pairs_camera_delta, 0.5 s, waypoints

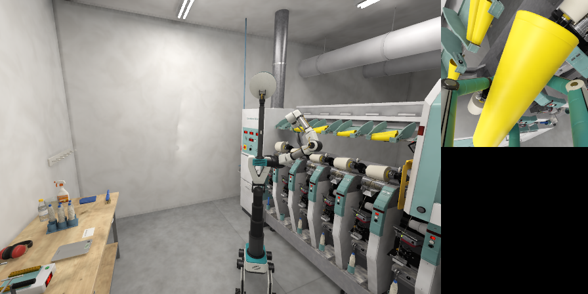R 853 -163 1992, 64 40 65, -39 90 -18, 27, tips 0 -21 199, 17 10 199, -17 10 199. Base. Camera 1925, 0 -98 -18

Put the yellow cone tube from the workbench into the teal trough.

position x=+0 y=+0 z=-2 rotation rx=+0.0 ry=+0.0 rz=-0.1 grip=-2 thumb thumb_x=+0 thumb_y=+1 thumb_z=+1 index index_x=+0 index_y=-1 index_z=+0 middle middle_x=+0 middle_y=-1 middle_z=+0 | base forward=+6 left=-121 turn_left=-16.2
